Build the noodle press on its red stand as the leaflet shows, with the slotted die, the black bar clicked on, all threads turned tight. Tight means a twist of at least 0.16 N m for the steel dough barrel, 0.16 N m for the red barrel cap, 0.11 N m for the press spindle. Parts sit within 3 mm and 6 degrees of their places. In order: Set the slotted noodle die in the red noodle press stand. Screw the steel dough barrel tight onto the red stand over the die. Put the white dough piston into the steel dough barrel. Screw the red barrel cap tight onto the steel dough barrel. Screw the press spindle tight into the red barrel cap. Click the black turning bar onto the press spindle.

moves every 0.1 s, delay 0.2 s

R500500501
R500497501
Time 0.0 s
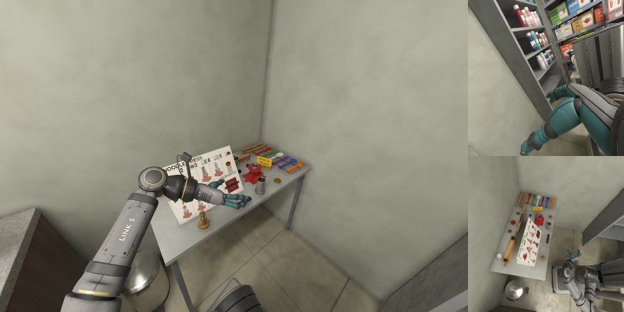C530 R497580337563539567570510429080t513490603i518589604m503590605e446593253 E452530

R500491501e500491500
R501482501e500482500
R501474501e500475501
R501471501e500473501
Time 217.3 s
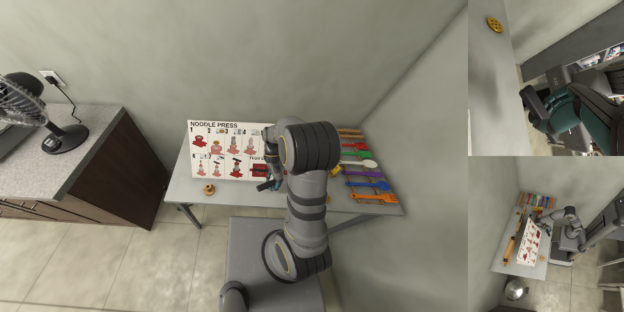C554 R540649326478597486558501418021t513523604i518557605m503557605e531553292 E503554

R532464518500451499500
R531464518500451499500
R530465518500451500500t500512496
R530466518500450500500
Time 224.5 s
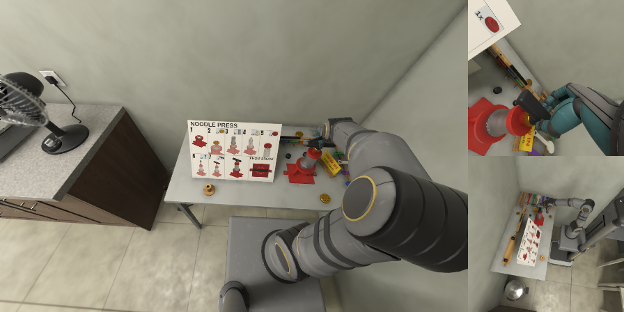C554 R585621354526597498521496598019t508523604i520554604m504557605e544543262 E503554

Rt507514496i498495499m499494498
R501499499t507512497i499497499m499495498
R501498499t507510498i499497500m499495499
Rt506508499i499498500m499495499
R502497500t506507499i499498500m499495499
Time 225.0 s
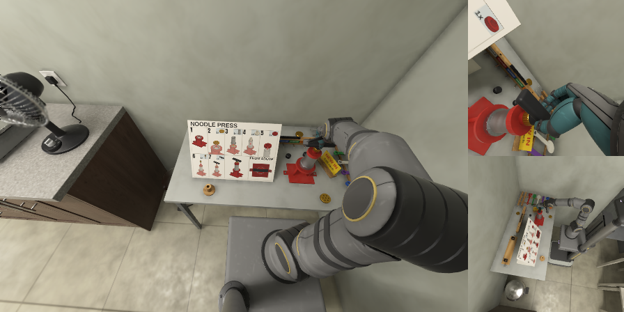C554 R585620354526597498521496598022t510522604i518556605m504558605e544543262 E503554

R502496500t505506499m500495499
R502496500t504506499i500498499
R501496500t502506499m500495499
Rt501505499i500499500
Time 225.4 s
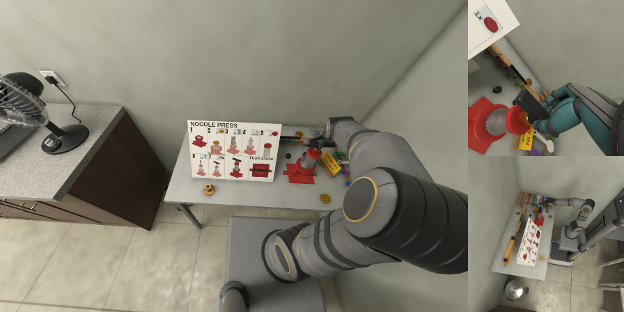C554 R585620354526597498521497598023t512522605i518556605m504559606e545543262 E503554

hold
Rm500495498
Rt500505499
hold
Rt500504499m500496498
Rt500501500i500499500m500499500
Rt500499500i500501500m500501500
Rt500499500i500502500m500501500
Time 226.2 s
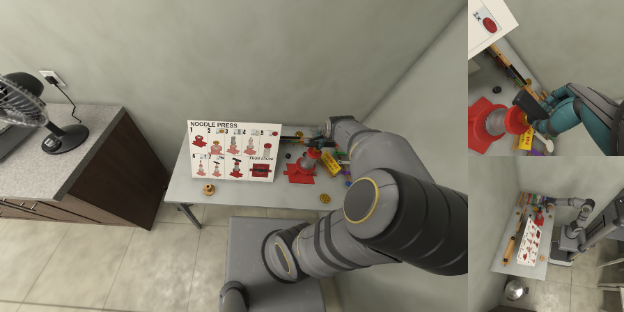C554 R585619354526597498521497598024t512521605i518557606m504559606e545543262 E503554

Rt500498500i500503500m500502500
Rt500497500i500503500m500503500
Rt500494500i500505500m500505500
Rt501490499i500510499m500509499
Rt501490500i500510500m500508499
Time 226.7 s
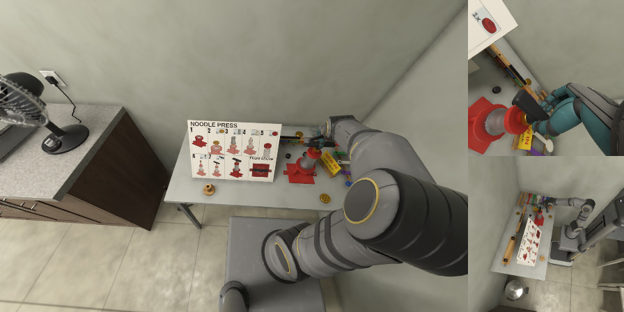C554 R585619354526597498521496598030t512519605i518560606m504562606e545543262 E503554

hold
hold
Rt500499500
R500498500
